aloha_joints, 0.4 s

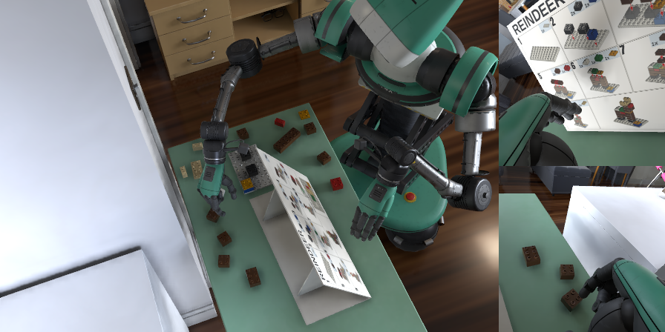R joints 91 46 -61 79 76 -62 29, 709 -192 113, -4 34 -94, 99 11 -1, 28, tips 15 17 124, 15 77 125, 6 44 74, -10 40 66, -21 39 60. L joints 61 27 -23 123 29 -114 36, 544 155 151, 0 0 -100, -100 0 0, 96, tips 15 12 123, 21 -106 124, 4 -106 125, -13 -107 122, -28 -104 102. Torso joints 105. Base. Camera 1229 416 1546, -39 -37 -84, -59 80 -8
[1.062, 0.467, -0.404, 2.155, 0.511, -1.994, 0.635, 1.00, 0.015, 0.012, 0.123, 0.021, -0.106, 0.124, 0.004, -0.106, 0.125, -0.013, -0.107, 0.122, -0.028, -0.104, 0.102, 1.589, 0.795, -1.066, 1.375, 1.333, -1.078, 0.499, 0.29, 0.015, 0.017, 0.124, 0.015, 0.077, 0.125, 0.006, 0.044, 0.074, -0.010, 0.040, 0.066, -0.021, 0.039, 0.060, 0.105, 0.000, 0.000, 0.000]

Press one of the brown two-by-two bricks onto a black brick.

[1.062, 0.466, -0.404, 2.154, 0.511, -1.993, 0.634, 1.00, 0.015, 0.012, 0.123, 0.021, -0.106, 0.124, 0.004, -0.106, 0.125, -0.013, -0.107, 0.122, -0.028, -0.104, 0.102, 1.574, 0.709, -1.133, 1.280, 1.145, -0.940, 0.865, 0.30, 0.015, 0.017, 0.124, 0.015, 0.077, 0.125, 0.006, 0.044, 0.074, -0.010, 0.040, 0.066, -0.021, 0.039, 0.059, 0.105, 0.000, 0.000, 0.000]
